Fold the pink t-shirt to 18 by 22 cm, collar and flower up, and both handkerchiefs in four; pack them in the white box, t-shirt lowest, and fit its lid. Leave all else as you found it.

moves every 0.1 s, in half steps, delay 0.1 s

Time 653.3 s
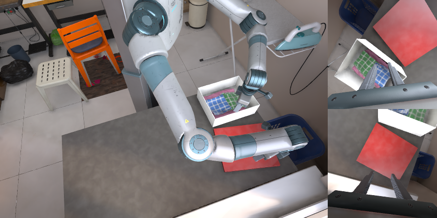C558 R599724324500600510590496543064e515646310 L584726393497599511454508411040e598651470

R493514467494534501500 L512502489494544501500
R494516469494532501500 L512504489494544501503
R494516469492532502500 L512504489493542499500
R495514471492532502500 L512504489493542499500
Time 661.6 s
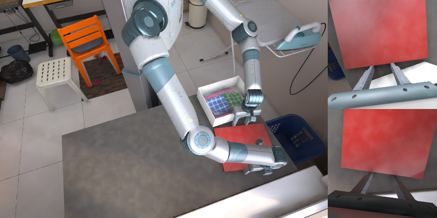C558 R598758316499600504599500510071e519660320 L594759383501600497401500490060e590660465

R499498514
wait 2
R499496514 L498494492
R499494514 L498492492
R499492514 L498490492
R501492513 L497488490
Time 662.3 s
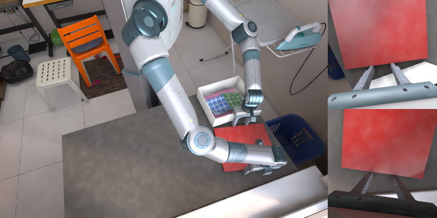C558 R598758316499600503600500510071e518659320 L594759383501600497401500490060e590660465

R501488513 L498484492
R499486514 L498480492
R499482514 L498478492
R499482514 L498478492
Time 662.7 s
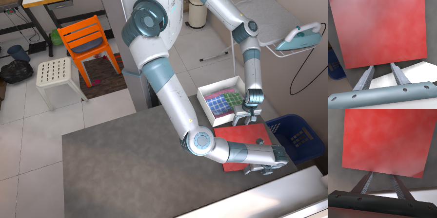C558 R598757316499600503600500510071e518659319 L594757383501600497401500490060e590659465

R501480513 L498478492
R501480513 L498478492e507488501
R501480513 L498478492e507488501
R499482514 L498480492e506490499
